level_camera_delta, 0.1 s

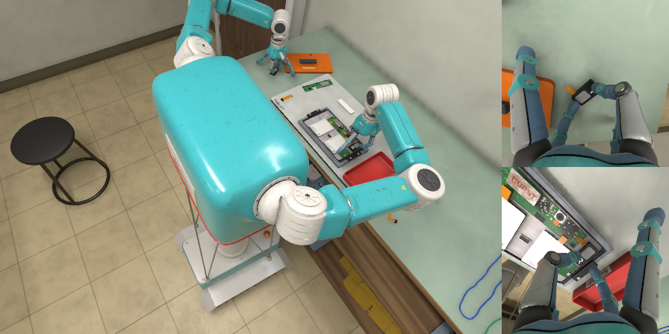R 398 827 615, 1 100 -2, 52 -2 -85, 21, tips 0 -17 123, 93 0 111, 0 17 123, -90 0 114. L 129 870 1030, 0 100 0, -47 0 -88, 30, tips 0 21 122, 86 0 117, 0 -22 123, -85 0 118. Base. Camera 889, 2 85 52, 100 -3 0

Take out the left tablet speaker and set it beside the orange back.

R500505500500500500501t500500500i504500496m500500500r496500497 L500498499500500500512t500507501i509500493m500495500r488500490 B500500500
